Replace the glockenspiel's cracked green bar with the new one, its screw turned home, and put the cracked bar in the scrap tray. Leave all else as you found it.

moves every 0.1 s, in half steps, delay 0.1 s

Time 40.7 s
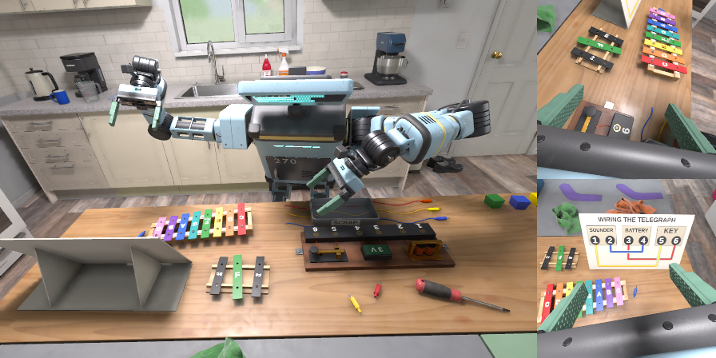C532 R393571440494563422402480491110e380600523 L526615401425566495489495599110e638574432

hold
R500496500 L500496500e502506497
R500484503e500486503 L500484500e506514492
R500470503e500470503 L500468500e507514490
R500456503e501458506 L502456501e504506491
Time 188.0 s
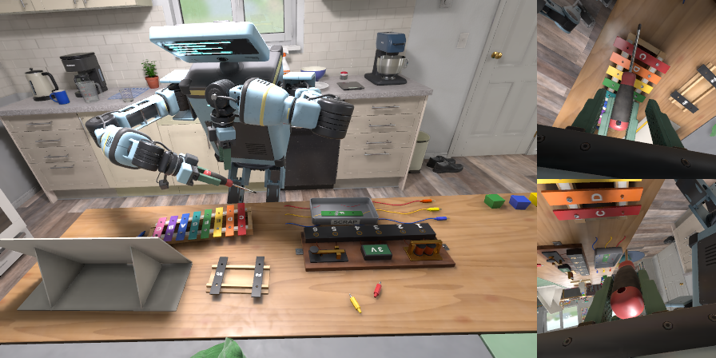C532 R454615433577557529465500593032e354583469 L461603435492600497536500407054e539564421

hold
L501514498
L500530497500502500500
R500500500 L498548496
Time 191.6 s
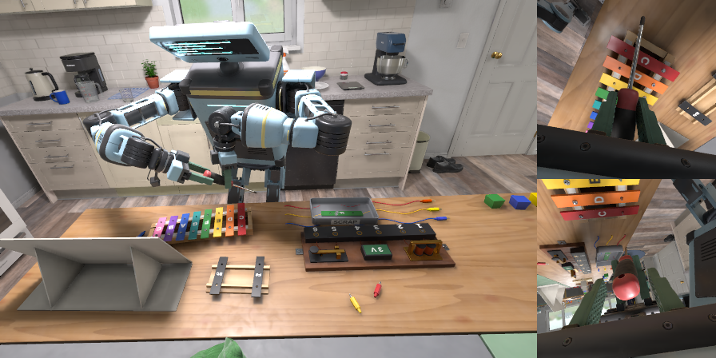C532 R447610430577557529465500594056e352581470 L460622434492600496534499406026e539575421

R442456479
R446460479
R462470485
R475482490
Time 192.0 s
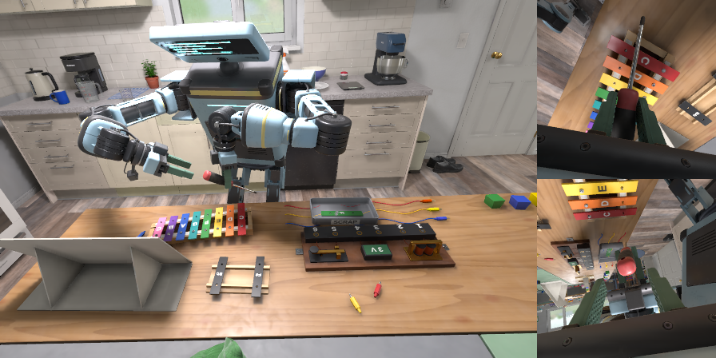C532 R435601426577557529465500594056e348577473 L460622434492600496534499406026e539575421

R489492495
hold
hold
hold
L509496494501502498500
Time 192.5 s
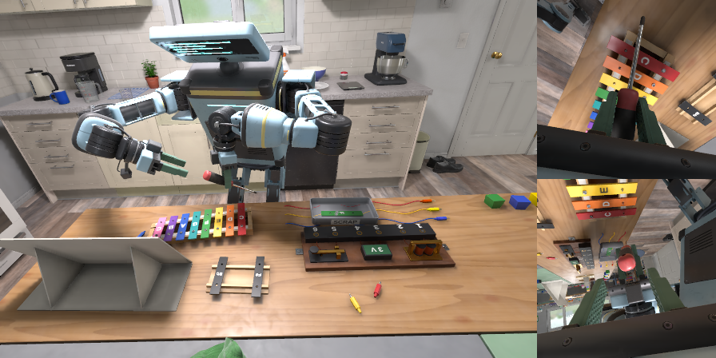C532 R433600425577557529465500593056e348575473 L460622434492600496534499406026e539575421

L521494488501504496500
L543492477500508493500e537486506
L563492469500510490500e554486511
L580496459500512490500e563490518
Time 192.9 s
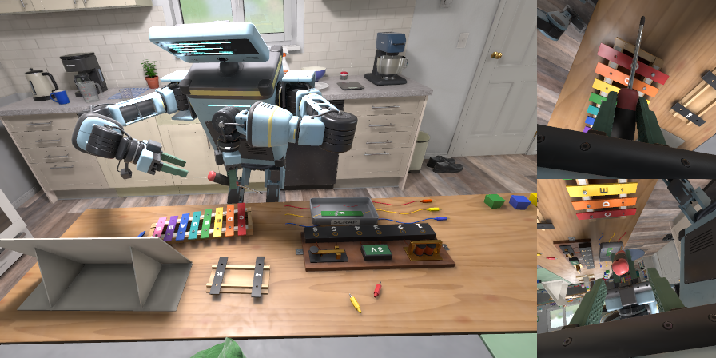C532 R433600425577557529465500593056e348575473 L468621430496600497529498404026e547573422

L589500453501516488500
R500500500 L594502449500516486500
L594506449499516484500
L594508449499516484500
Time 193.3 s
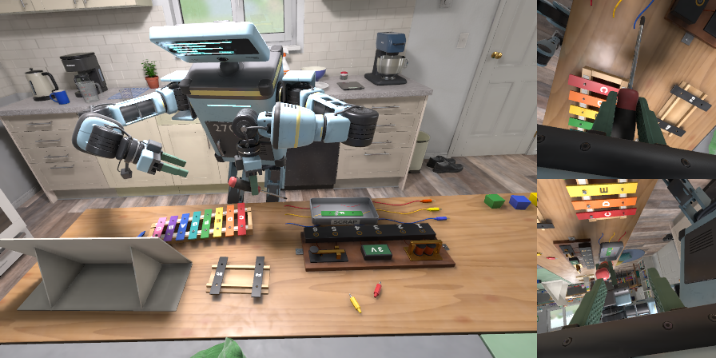C532 R433600425577557529465500594056e348575473 L488621419506600497517496402026e562572427

L594508449500516486500
L594508449500516486500e556494532
L594508449499516484500e551492531
L594508449499516484500e543494530
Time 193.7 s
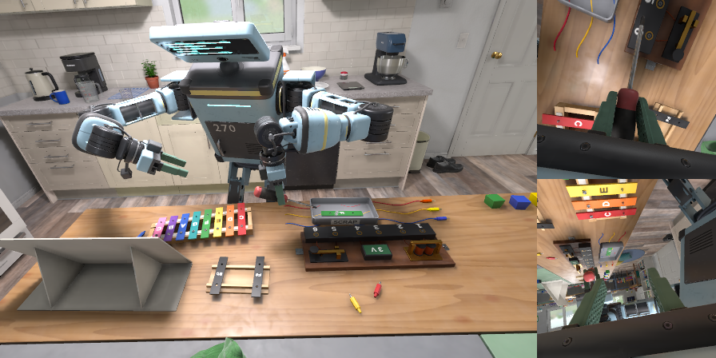C532 R433600425577557529465500594056e348575473 L509623408516599496505495400026e573572434

L594512449500518486500
L594512449500518486500
L593514451500516486500
L593512448498516486500
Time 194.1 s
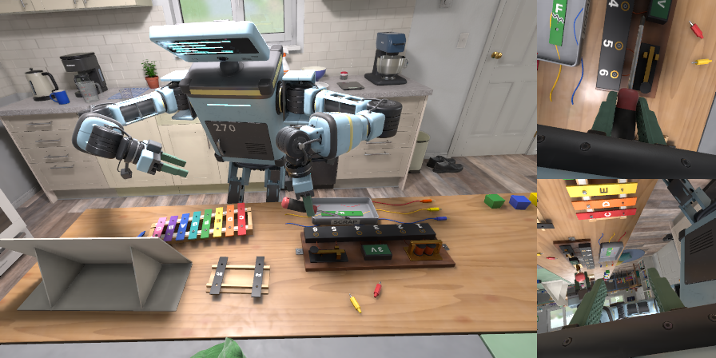C532 R433600425577557529465500594056e348575473 L529626397525597494492496400026e581572440

L593512448498516486500
L592514450499516484500
L592514450500516486500e517498517
L594516449500518486500e516498516
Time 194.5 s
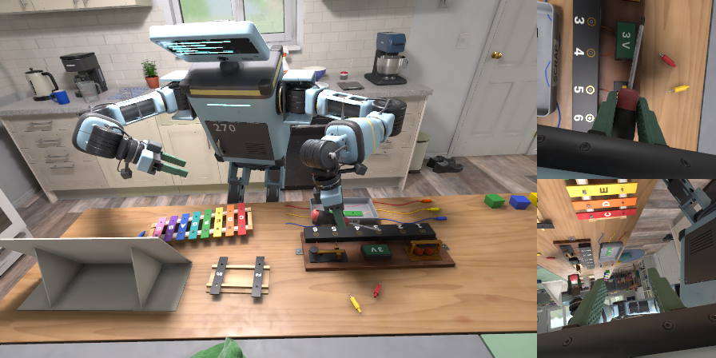C532 R433600425577557529465500594056e348575473 L550629386534593490479497402026e586573445

L596516447498516486500e514500515
L593518448498516486500
L591518447498514489500
L590520448499510492500
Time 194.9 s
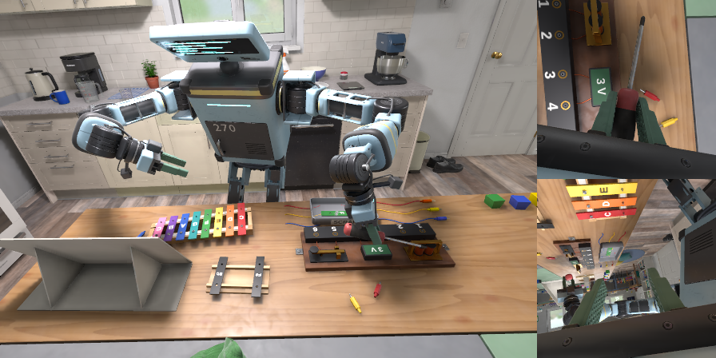C532 R433600425577557529465500593056e348575473 L568632376541590486469499405026e588573447

L587522449499508494500
L586524450
L583528451500502497500
L582532453498502499500
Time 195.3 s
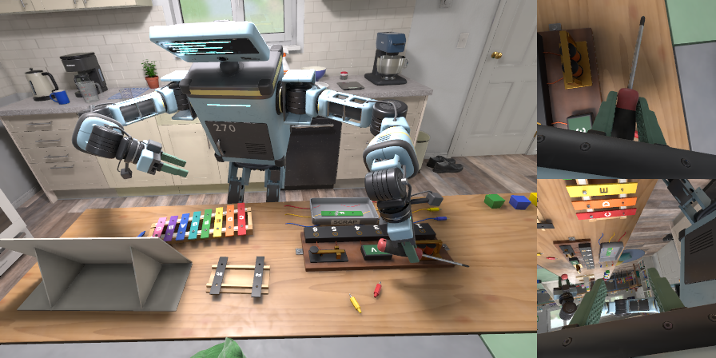C532 R433600425577557529465500594056e348575473 L590638364544589484465501407026e587576445

L578538452e472514473
L569546458e464518468
L554552465
L534556475
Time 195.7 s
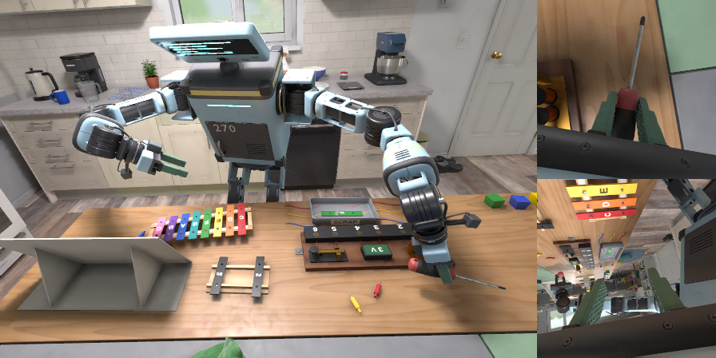C532 R433600425577557529465500593056e348575473 L606648355544589484464501407026e579581439

L518558485
L505548493
L500536497
L497526498
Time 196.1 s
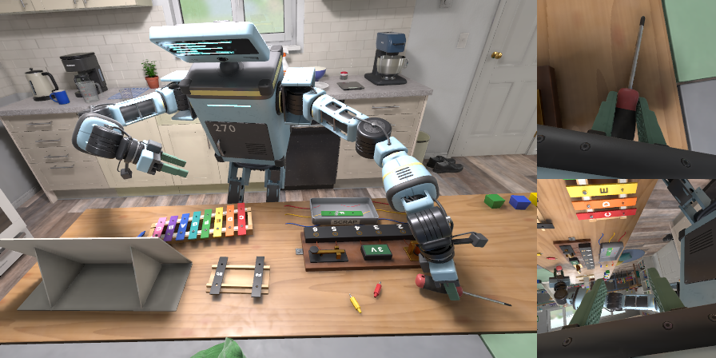C532 R433600425577557529465500593056e348575473 L608657354544588483464501407026e574586436

L498518499
L498510499
L500506500
hold
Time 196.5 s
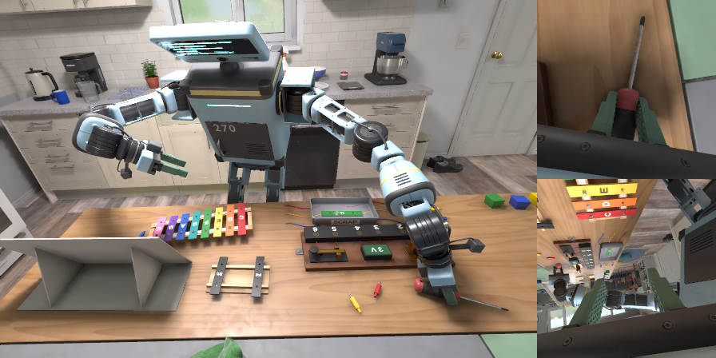C532 R433600425577557529465500593056e348575473 L608661353544588483464500407026e572589435

hold
hold
L500500500500500500530
hold
hold
